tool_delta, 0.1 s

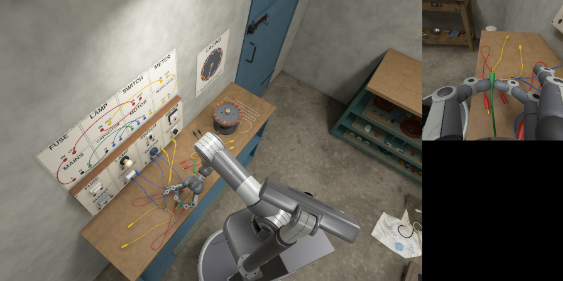R -60 1472 507, -56 51 -66, -77 -1 64, 5, tips 0 -16 158, 30 93 177, 0 12 161, -30 121 160. Base. Camera 2381, 6 85 53, 100 -7 0

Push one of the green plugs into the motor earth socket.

R529493543497505504495t500516490i500501500m500475483r500493506
